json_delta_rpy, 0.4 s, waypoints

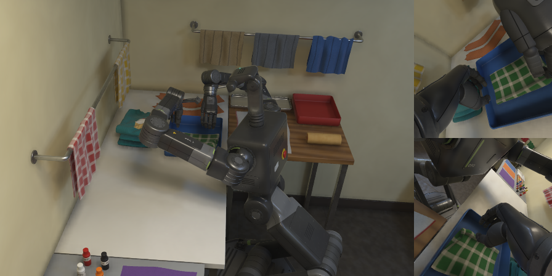R 317 -174 142, 0 1 -100, -42 91 0, 22, tips 15 28 124, 21 65 126, 4 65 125, -12 66 121, -27 68 110. L 465 -111 142, 0 1 -100, -45 89 0, 22, tips 15 -28 124, 21 -65 125, 4 -65 125, -12 -66 121, -28 -68 109. Base. Camera -366 1486 1246, 33 -77 -55, -91 -42 4

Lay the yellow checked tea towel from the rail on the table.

{"right": {"position": {"x": 25.7, "y": -42.3, "z": 50.2}, "rotation": {"roll": 0.0, "pitch": 0.3, "yaw": 13.9}, "thumb": {"thumb_x": 0.0, "thumb_y": 0.1, "thumb_z": 0.0}, "index": {"index_x": 0.0, "index_y": -0.1, "index_z": 0.0}, "middle": {"middle_x": 0.0, "middle_y": -0.1, "middle_z": 0.0}, "ring": {"ring_x": 0.0, "ring_y": 0.1, "ring_z": 0.0}, "little": {"little_x": 0.1, "little_y": 0.1, "little_z": 0.0}}, "left": {"position": {"x": 24.2, "y": -7.4, "z": 51.1}, "rotation": {"roll": 0.0, "pitch": -0.2, "yaw": 21.9}, "thumb": {"thumb_x": 0.3, "thumb_y": 0.7, "thumb_z": -0.1}, "index": {"index_x": -0.1, "index_y": -0.8, "index_z": -0.4}, "middle": {"middle_x": 0.0, "middle_y": 0.1, "middle_z": 0.0}, "ring": {"ring_x": -0.2, "ring_y": 0.0, "ring_z": 0.6}, "little": {"little_x": 0.1, "little_y": -0.1, "little_z": 0.0}}, "base": {"forward": 0.0, "left": -0.1, "turn_left": 0.0}}
